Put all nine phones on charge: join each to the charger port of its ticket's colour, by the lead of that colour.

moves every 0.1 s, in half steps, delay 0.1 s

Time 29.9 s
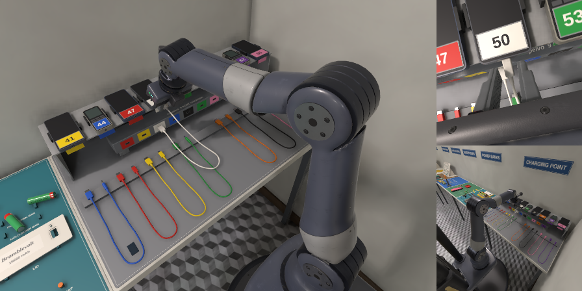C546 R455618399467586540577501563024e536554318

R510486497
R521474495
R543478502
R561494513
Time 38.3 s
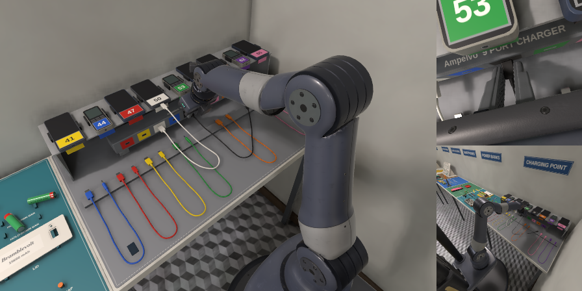C546 R472638414468586540578500563015e537556326

R504498495499498498508
hold
hold
R505490497
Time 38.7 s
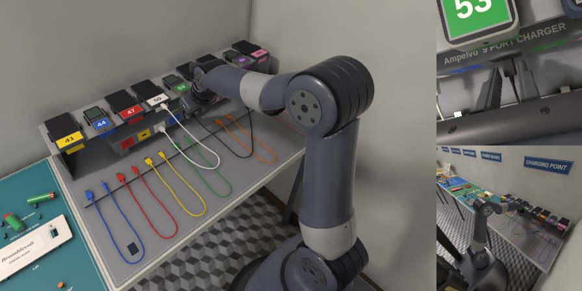C546 R472638413468586539577500563023e537556325

R509476489
R513470474501500502494
R515472455
R519472440
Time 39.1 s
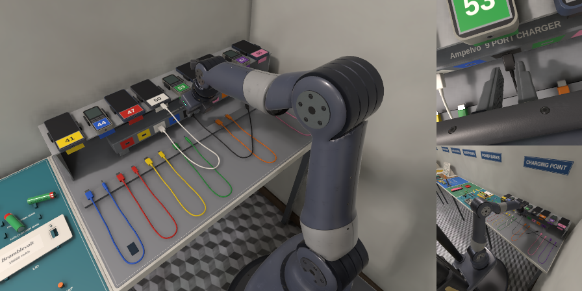C546 R473635411468586539577500563018e539554322

R521472429
R521474426
R518480436
R515484448
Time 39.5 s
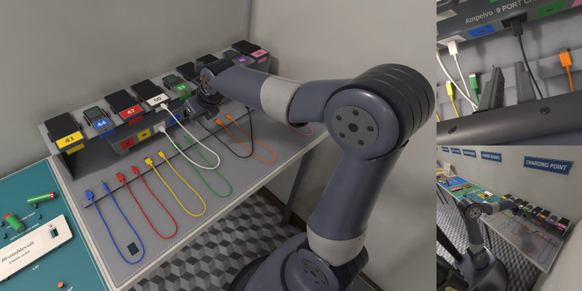C546 R478628396467586540577500563017e547551309

R513486459
R509492474
R505496489
hold
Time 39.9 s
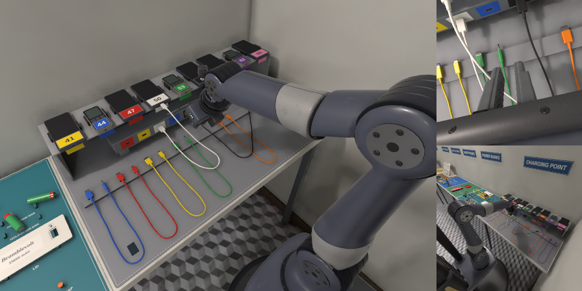C546 R480625387467586540577500563017e553550302

hold
R494522509500504500500
R488548518500506500500
R483564524498506501500
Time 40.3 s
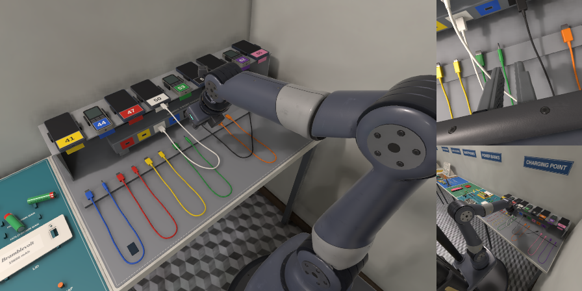C546 R480627387468586540578500562017e552550303

R484564526500506500500
R489554522500506500500
R488540514501506502500
R482520498501504502500
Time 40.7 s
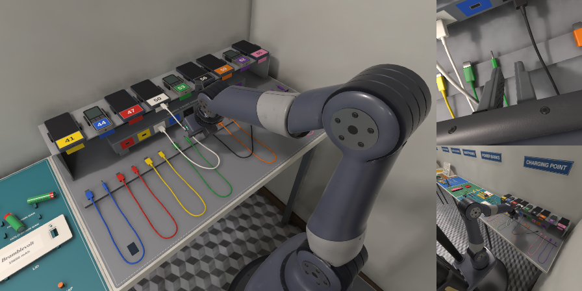C546 R477639392470586541581500559017e545551311

R472506485
R476506487
R484514494
R492514499
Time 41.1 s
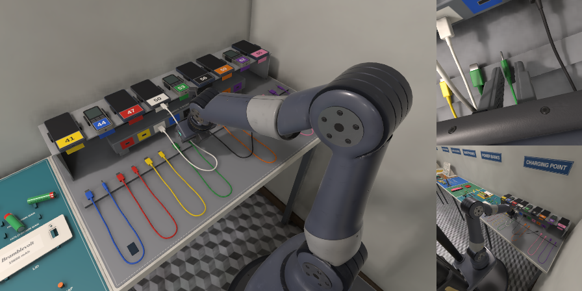C546 R472644391470586542582500557017e542552313

R496508501
hold
R501500502
R503500500500500500483
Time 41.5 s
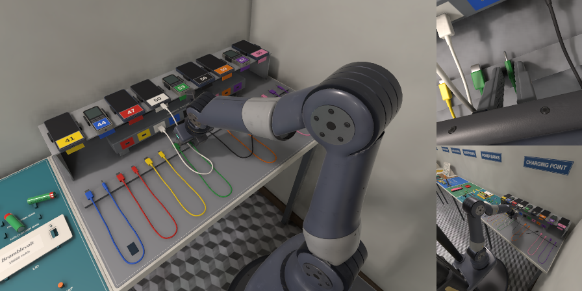C546 R470646391470586542582500557017e540553314

hold
hold
hold
hold
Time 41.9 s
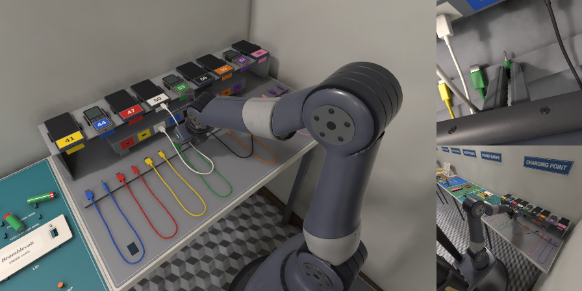C546 R470646391470586542582500557007e540553314

hold
R504482499
R511466502
R522460511500498500500
R531462522500496500500
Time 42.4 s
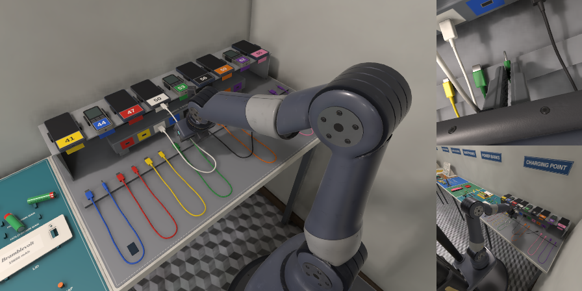C546 R471642391470586542582500557007e542552313

R527452535500496500500
R516438543500496500500
R506430547500496500500
R502432548
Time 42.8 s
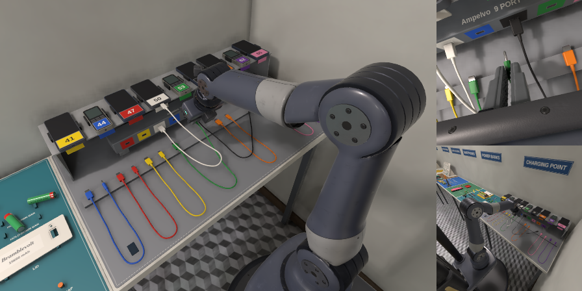C546 R476630399469586540580501560007e545552312

R500442542500496500500
R497454537
R492474530501498502500
R489492522503498500500
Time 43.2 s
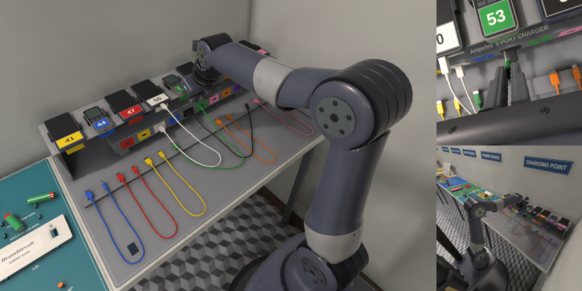C546 R476619408468586539578501562007e543552316

R495498513
R498498504500500500500
hold
R502500499
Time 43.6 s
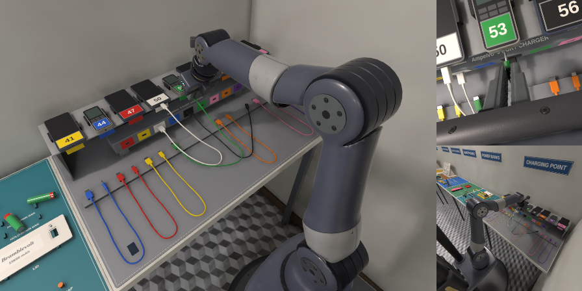C546 R474618411467586540578501563007e542553319

hold
R501500502
R498500504500498500500
R496500505
R496498508
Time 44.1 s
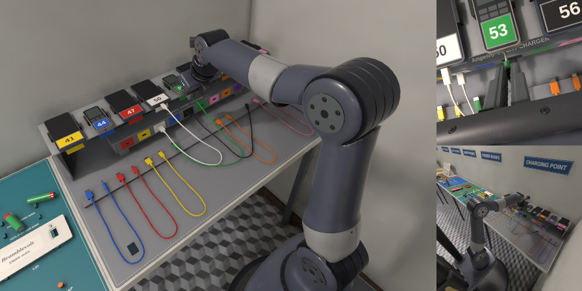C546 R474618411467586539578501563007e542553319

R494498509
R493498510
R494498509
hold
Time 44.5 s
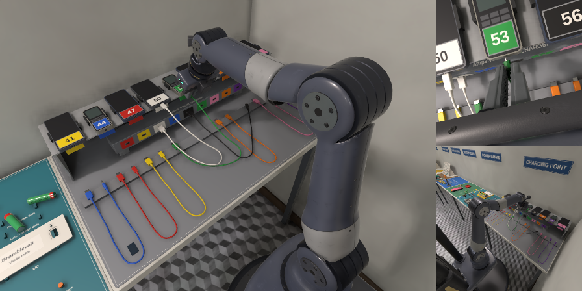C546 R472618413467586539577501563007e540554321

hold
R489500513
R483502522
R487504519
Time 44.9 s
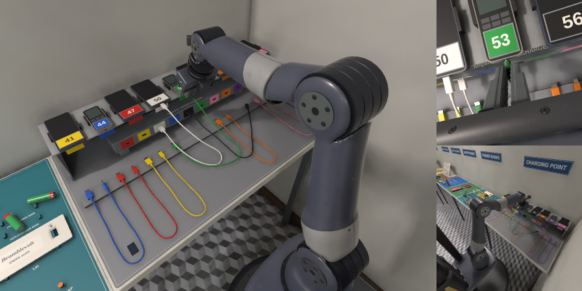C546 R471618414468586539577501563007e539554322

R490502514
R496500505
R502500499
R503500498
